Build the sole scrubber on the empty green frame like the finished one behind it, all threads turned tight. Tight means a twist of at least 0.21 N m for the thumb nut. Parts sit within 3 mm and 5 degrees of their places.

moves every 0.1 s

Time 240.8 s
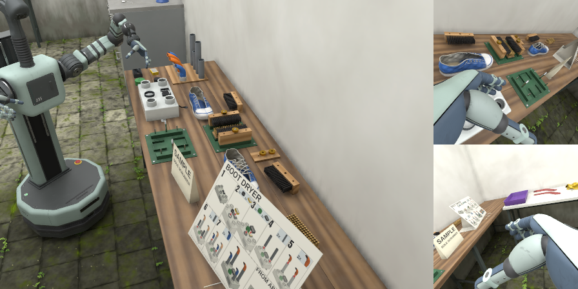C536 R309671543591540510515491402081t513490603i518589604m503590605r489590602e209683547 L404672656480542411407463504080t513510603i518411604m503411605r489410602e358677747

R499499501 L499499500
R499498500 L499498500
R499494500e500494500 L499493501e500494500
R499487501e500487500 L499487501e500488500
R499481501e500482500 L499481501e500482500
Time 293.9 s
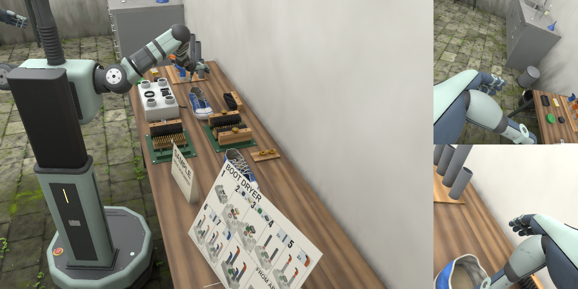C536 R477705682503595530572478565081t513481599i517597599m503597601r489598597e461622596 L277630675586542531547462420080t513510603i518411604m503411605r489410602e226634587

R529502483502509505500
R534502481502512507500
R537502479502514508500
R536503479502515508500
R536503480502515508500
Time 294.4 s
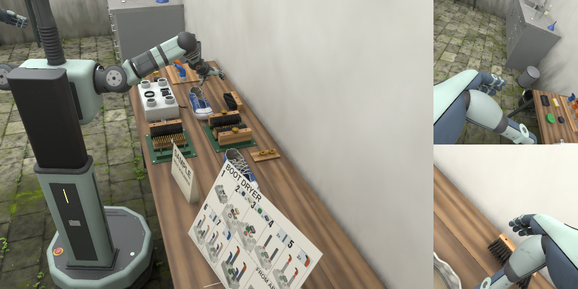C536 R495707671497594533588487545081t513481599i517597599m503597601r489598597e468626586 L277630674586542531547463420080t513510603i518411604m503411605r489410602e226634587

R536503480501514508500
R536503479501514508500e508512488
R535504480501514508500e507513490
R533509482501512507500
R530514486501509505500
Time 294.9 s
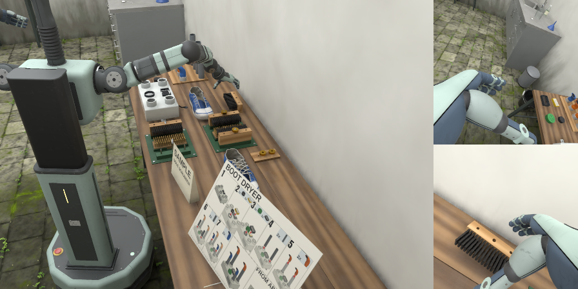C536 R513710661492593537597499523081t513481599i517597599m503597601r489598597e471632580 L277630674586542531547463420080t513510603i518411604m503411605r489410602e226634587

R520518492
R509517498500501500500
R502511499
hold
hold
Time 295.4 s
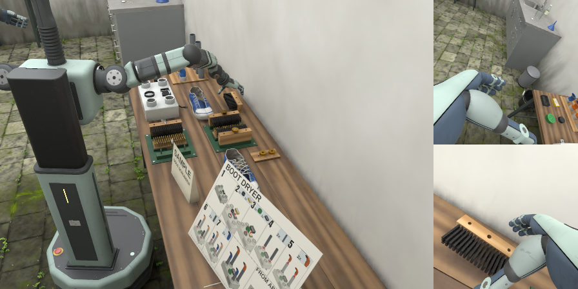C536 R517716660492592537598500520081t513481599i517597599m503597601r489598597e472637582 L277630675585542531547463420080t513510603i518411604m503411605r489410602e226634587

hold
R506506504500501500500
R513515509
R512521511
R507521511
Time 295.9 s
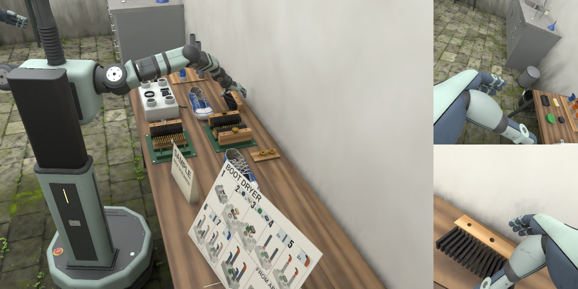C536 R522723664492593537598501519081t513481599i517597599m503597601r489598597e471640589 L277630675585542531547462420080t513510603i518411604m503411605r489410602e226634587

R502521509501500500500
R498520507
R497517506
R498514505
R499508502
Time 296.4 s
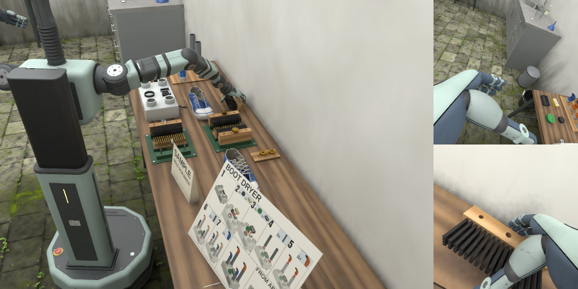C536 R521733668492592537598501519081t513481599i517597599m503597601r489598597e468647598 L277630675585542531547463420080t513510603i518411604m503411605r489410602e226634587

hold
hold
hold
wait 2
Rt500504502i500498501m500497502r500497502
Rt500506503i500497502m500496503r500495503
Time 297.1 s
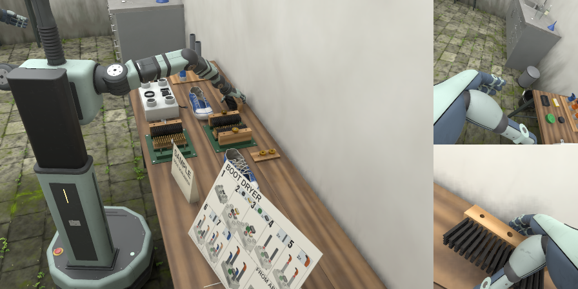C536 R521733668492592538598501519081t513482600i517597599m503597601r489598598e468647598 L277630675586542531547463420080t513510603i518411604m503411605r489410602e226634587

Rt500507503m500496503
Rt500507503i500497502m500495503r500495503
Rt500506502i500497502m500495502r500495502
Ri500496503m500494502r500495502
Rt500503501i500496502m500495500r500495501
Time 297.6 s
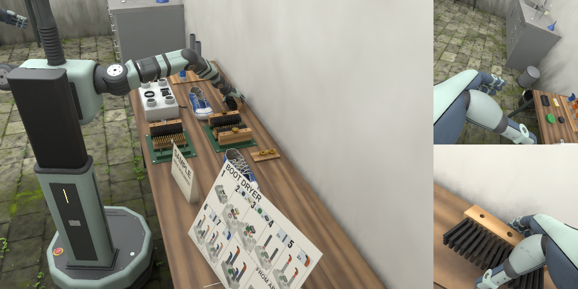C536 R521733668492592538598501519081t513491604i517592602m503589605r489590602e468647598 L277630675585542531547463420080t513510603i518411604m503411605r489410602e226634587

Ri500495502m500495500r500495500
Ri500495502m500495500r500495500
Rm500494500r500495500
Rt500501500m500495500r500495500
Rt500505500i500496500m500495500r500495500
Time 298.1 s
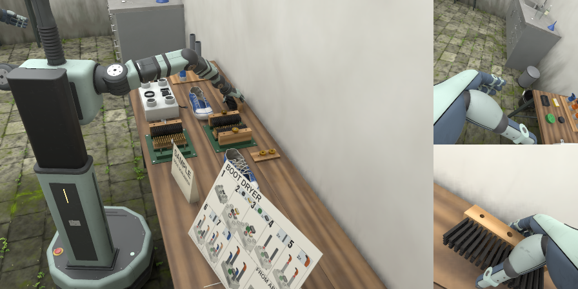C536 R521733668492592538598501519079t513493604i517587605m504581605r489582602e468647598 L277630675585542531547463420080t513510603i518411604m503411605r489410602e226634587

Rt500506500m500495500r500495500
Rt500505500i500496500m500495500r500495500
Rt500505500i501495500m499500500r500495500
Rt500501500i501494500m500501500r500499500
hold
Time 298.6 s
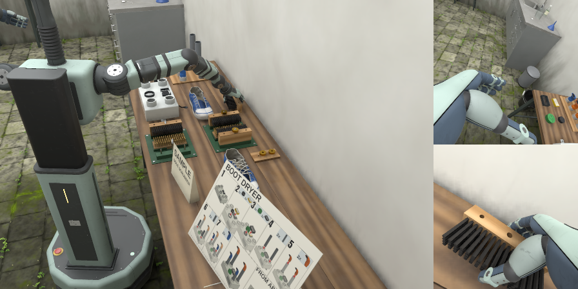C536 R521733668492592538598501519068t513498604i518579605m503578605r489577602e468647598 L277630675585542531547463420080t513510603i518411604m503411605r489410602e226634587

Ri500495500
Rt499509501i500497500m500498500r500499500
Rt500523500i499490501m500494500r500497500
Rt502536497i499483500m500490500r500495500
Rt502537495i499479499m500489499r501493500
R500492499i500478499m500488499
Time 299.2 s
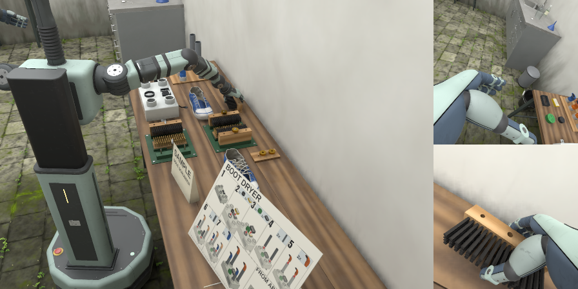C536 R521733668492592538598501519063t513502605i517577605m503578605r489577602e468647598 L277630675586542531547463420080t513510603i518411604m503411605r489410602e226634587

R500479499
R498464500500501500500
R495452498499503500500
R489447497498506500500
R480449495497511501500
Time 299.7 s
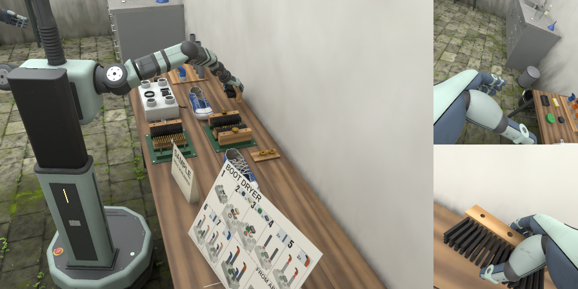C536 R520715668493593537599501515063t514502605i518577605m503577605r489577602e469636592 L277630674585542531547463420080t513510603i518411604m503411605r489410602e226634587

R468457493497515501500
R456471489496518500500
R455481486496518500500
R465488484497517500500
R484492491498514500500
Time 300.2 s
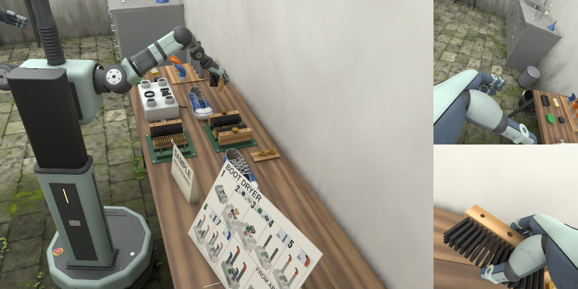C536 R500700662503595532599502484063t514502605i518577605m503577605r490577602e463623595 L277630675586542531547462420080t513510603i518411604m503411605r489410602e226634587

R506496505498509500500
R515499511499505500500
R509500508
hold
R499498498500500500500
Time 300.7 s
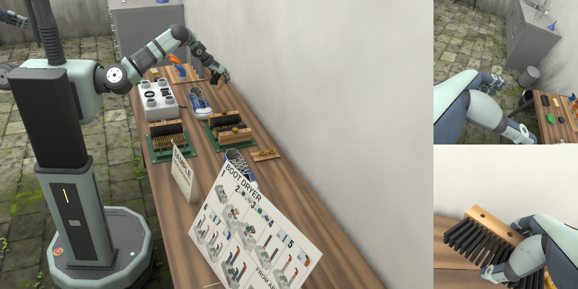C536 R504700665505595530597502475063t514502605i518577605m503577605r490577602e459623601 L277630675585542531547462420080t513510603i518411604m503411605r489410602e226634587

hold
hold
B497499500
B489496500
B477492501
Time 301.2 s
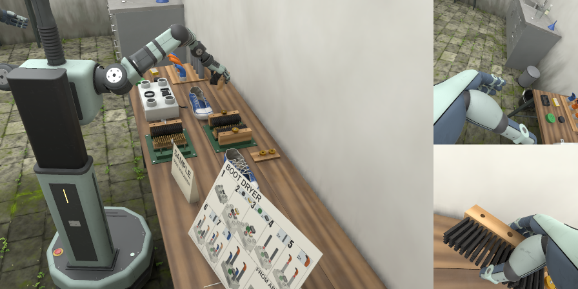C536 R504700665505595529597502475063t514502605i518577605m503577605r490577602e460623600 L277630674586542531547462420080t513510603i518411604m503411605r489410602e227634585

Rt500535495m501488499r500493500 B466488501
B456485501
B447482501
B442481501
B440480501
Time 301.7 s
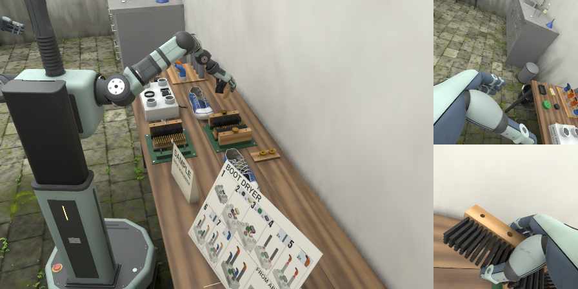C536 R511699639505595530597502476063t514502605i518577605m504577605r489577602e467623575 L284630647585542531547463420080t513510603i518411604m503411605r489410602e233634560

B439479501
B443480501
B447482501
B454484501
B463487501
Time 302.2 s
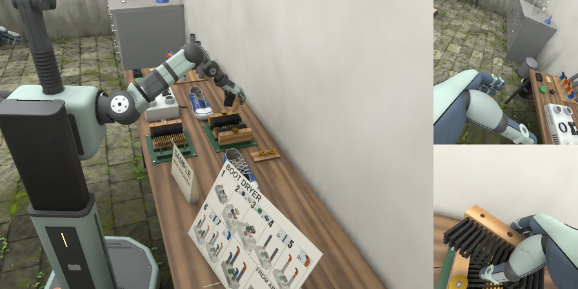C536 R520699608505595530597502476063t514502605i518577605m504577605r489577602e475623546 L293630616585542532548463420080t513510603i518411604m503411605r489410602e242634529

B473491500
B485495500
hold
hold
hold
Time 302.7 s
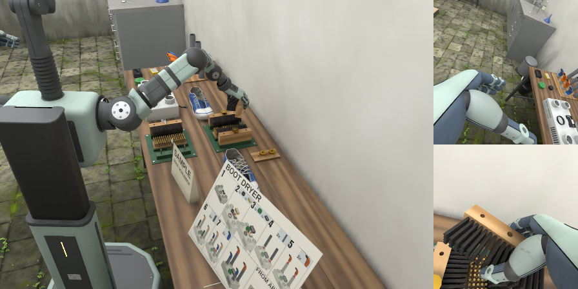C536 R522699602505595530597502476063t514502605i518577605m504577605r489577602e477623538 L295630609585542532548463421080t513510603i518411604m503411605r489410602e245634522

hold
hold
hold
hold
hold
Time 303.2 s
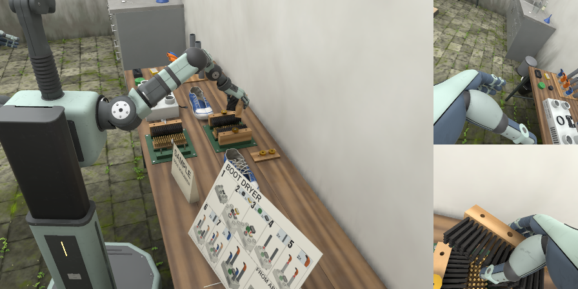C536 R522699601505595530597502476063t514502605i518577605m504577605r489577602e477623538 L295630609585542532548463420080t513510603i518411604m503411605r489410602e245634521

hold
hold
R489499492500503500500
R477500486499507500500
R468500482499511499500
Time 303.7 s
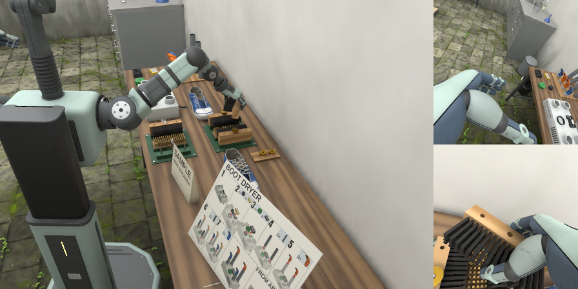C536 R517700599506596529596502472063t514502605i518577605m504577605r489577602e477622538 L295630609585542532548463421080t513510603i518411604m503411605r489410602e245634521

R464500481499515499500e482487513
R463500480499517499500e474483518
R463500479499517499500e471483519
R463500479499517499500e470485518
R463500479500518499500e469487517
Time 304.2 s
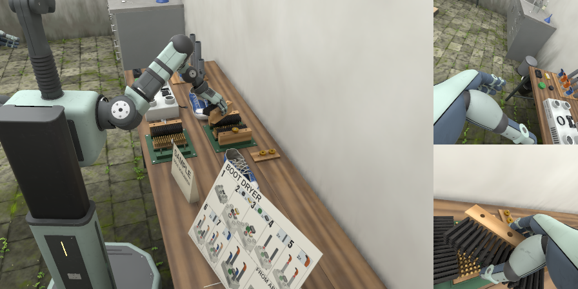C536 R499700590515596525585500447063t514502605i518577605m504577605r489577602e465614546 L295630609585542532548462421080t513510603i518411604m503411605r489410602e245634521

R463501479500518499500e468489516
R463502479500518499500e467490515
R463502480501518499500e467491513
R464501480501517499500e469492510
R464501480501517498500e470492508
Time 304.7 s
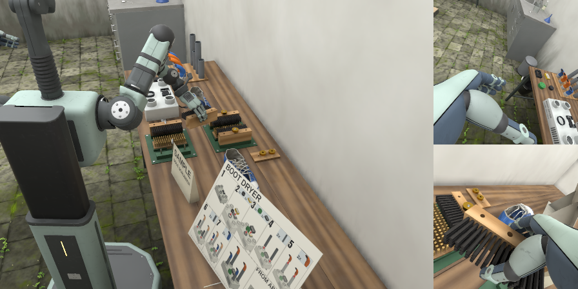C536 R477702579526595518561498420063t514502605i518577605m504577605r489577602e448608553 L295630609585542532548462421080t513510603i518411604m503411605r489410602e245634521

R463501480502518498500e476496507
R463502479502518498500e481498505
R464503479502517498500e482497504
R465505480503514498500e486499504
R467507481502511498500
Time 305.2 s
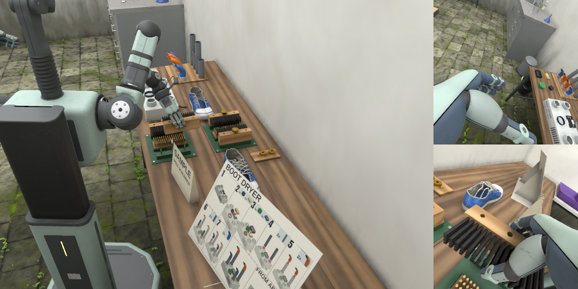C536 R457703568535593512533500406063t514502605i518577605m504577605r489577602e438606555 L295630609585542532548463421080t513510603i518411604m503411605r489410602e245634521

R475511485501507499500t499535495i499477499
R484513490
R492510495
hold
hold
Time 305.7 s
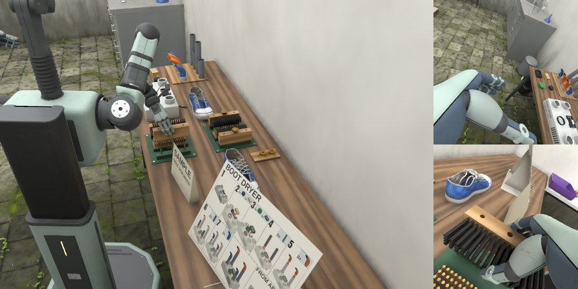C536 R449708564537592511528500404063t513502605i518577605m504577605r489577602e436609558 L295630609585542532548462421080t513510603i518411604m503411605r489410602e245634521

hold
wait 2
R502500499
hold
R502500499
hold
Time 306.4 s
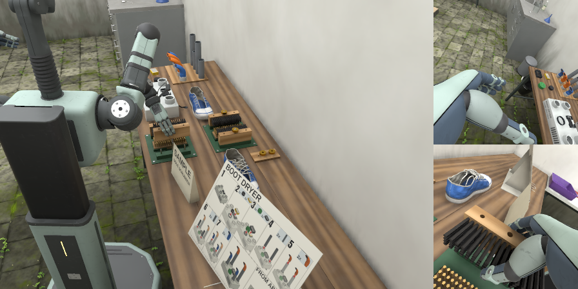C536 R449708564537592511528500404063t512502605i518577605m504577605r489577602e437609558 L295630609585542532548462421080t513510603i518411604m503411605r489410602e245634521

R501499499500501500500
hold
R501500501t501535495m500488499
R500502502499499500500
R500504501
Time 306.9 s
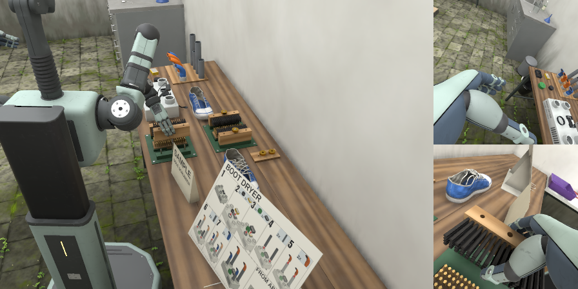C536 R449709565537593510528499404063t513502605i518577605m503577605r489577602e436610559 L295630609585542532548462421080t513510603i518411604m503411605r489410602e245634521

R501504499
R501504499
R501505498
R501505499
R501505499
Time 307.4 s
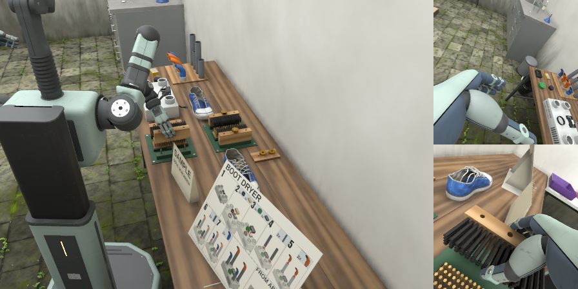C536 R449711565537592509527499404063t513502605i518577605m503577605r489577602e436612560 L295630609585542532548462421080t513510603i518411604m503411605r489410602e245634521

R501499499
R501499499
hold
hold
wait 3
R500498499
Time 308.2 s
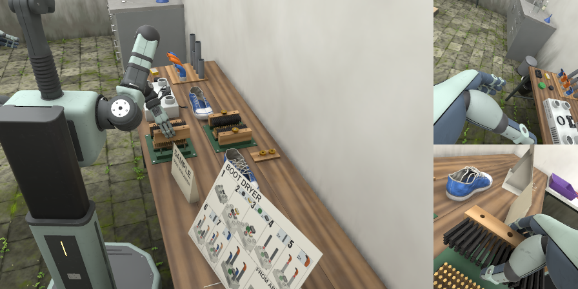C536 R449711565537593510528499404063t513502605i518577605m503577605r489577602e436612560 L295630609585542532548462421080t513510603i518411604m503411605r489410602e245634521

R500497498t502535495
hold
R501501498
R501504499
R501505499
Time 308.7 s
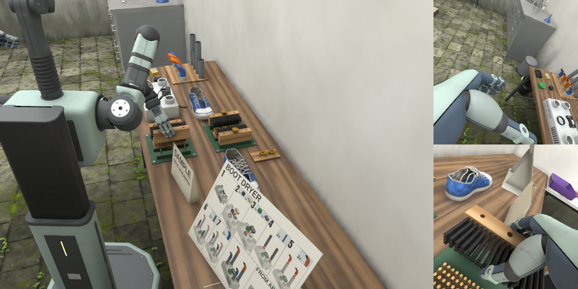C536 R449711564537592510528499404063t514502605i518577605m503577605r489577602e436612560 L295630609585542532548462421080t513510603i518411604m503411605r489410602e245634521

R501499499
hold
hold
R501500499
hold
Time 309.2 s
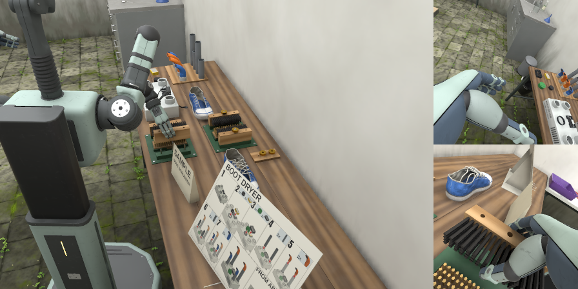C536 R449711565537593509528499404063t514502605i517577605m503577605r489577602e436612560 L295630609585542532548462421080t513510603i518411604m503411605r489410602e245634521

hold
hold
R500498499500499500500
R500497499
R501498499500499500500t499535495r501493501
R501502498
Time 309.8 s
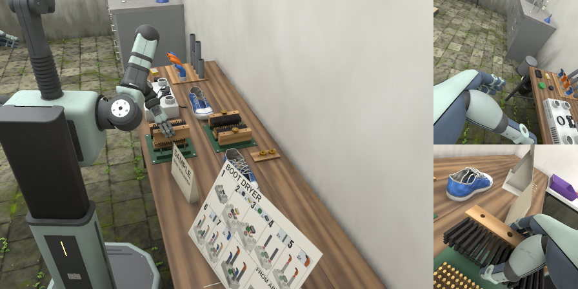C536 R449711565537593510529499404063t514502605i517577605m503577605r489577602e436611560 L295630609585542532548462421080t513510603i518411604m503411605r489410602e245634521

R501504498
R501505499
R501499499
R501499499
Rr500494500
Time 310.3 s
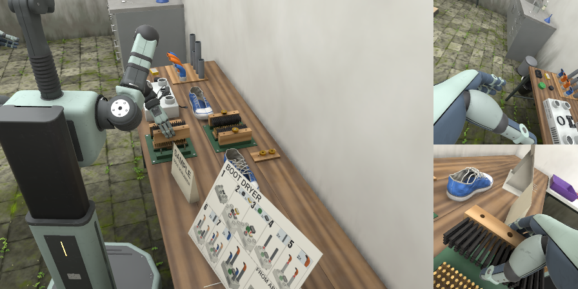C536 R449711564537593510529499404063t513502604i518577606m503577605r490577603e436612560 L295630609585542532548462421080t513510603i518411604m503411605r489410602e245634521

hold
hold
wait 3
R501501499
hold
hold
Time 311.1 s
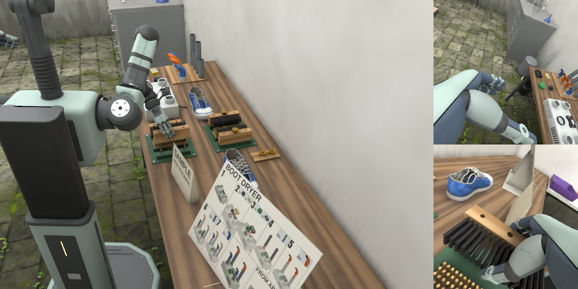C536 R449711564537592510529499404063t513502604i518577606m503577605r489577603e436612560 L295630609585542532548462421080t513510603i518411604m503411605r489410602e245634521

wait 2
R501499499
R502499499
R501499498
R500498498
hold
R500500499
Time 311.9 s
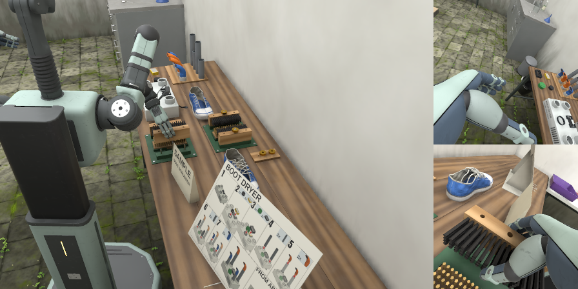C536 R449711564537593510529499404063t513502604i518577606m503577605r489577603e436611560 L295630609585542532548462421080t513510603i518411604m503411605r489410602e245634521

R500501499t502535495i500478499m500489499
R500501499
R501501499
R501502499
hold
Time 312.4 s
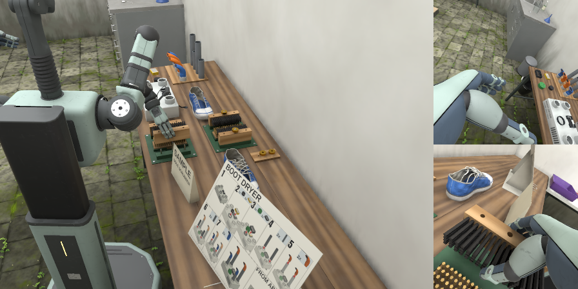C536 R449712564537592510529499404063t513502605i518577606m503577605r489577603e436612560 L295630609585542532548462421080t513510603i518411604m503411605r489410602e245634521

hold
R500500499
R500501499
R501501499
R501501499
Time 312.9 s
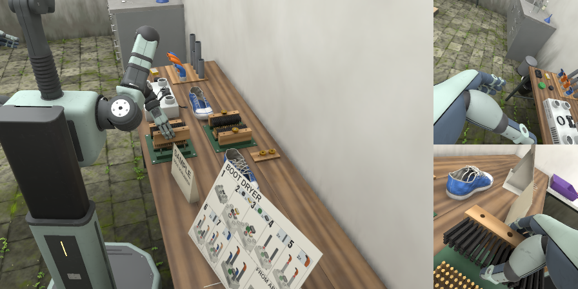C536 R449713564537593510529499404063t513502605i518577606m503577605r489577603e436612561 L295630609585542532548462421080t513510603i518411604m503411605r489410602e245634521

R501502499
hold
R501501499
R501501499
R501501499
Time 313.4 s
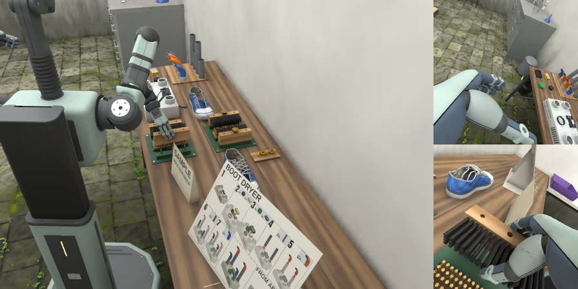C536 R449714564537593510529499404063t513502605i518577606m503577605r489577603e436613561 L295630609585542532548462421080t513510603i518411604m503411605r489410602e245634521

R501501499
R500501499
R500501499
R501501499
R501502499
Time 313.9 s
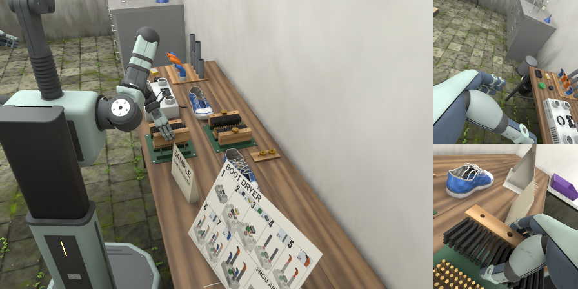C536 R449714564537593510529499404063t514502605i518577606m503577605r489577603e436614562 L295630609585542532548462421080t513510603i518411604m503411605r489410602e245634521

hold
R501501499
R501501499
R501501499
R501501499
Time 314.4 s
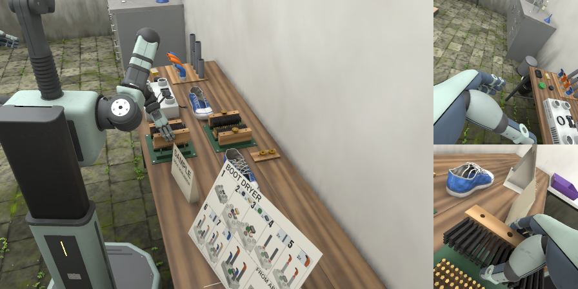C536 R449715564537593510529499404063t514502605i518577606m503577605r489577603e436615562 L295630609585542532548462421080t513510603i518411604m503411605r489410602e245634521

R501501499
R500501499t500535495
R500501499
R501502499
hold
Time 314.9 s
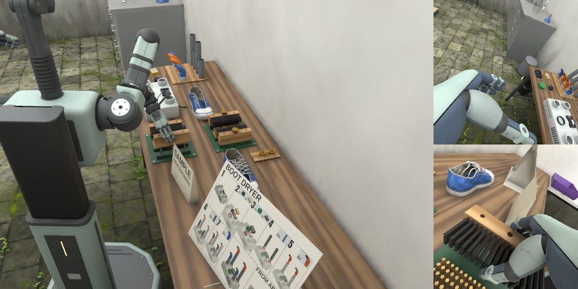C536 R449716564537592510529499404063t513502605i518577606m503577605r489577602e436615563 L295630609585542532548462421080t513510603i518411604m503411605r489410602e245634521

R501501499
R501502499
R501502499
hold
R501502499499500500500
hold
R501501499499500500500
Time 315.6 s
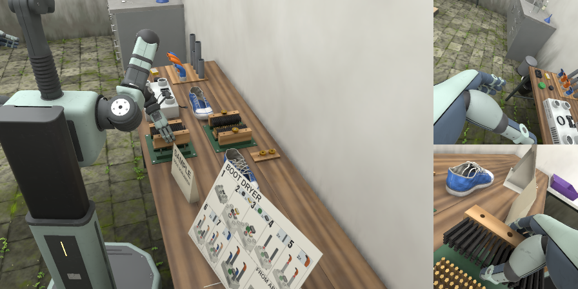C536 R449717564537593509529497404063t513502605i518577606m503577605r489577602e435616563 L295630609585542532548462421080t513510603i518411604m503411605r489410602e245634521

R501499499499500500500
hold
R500500499
R500501499
R501502499
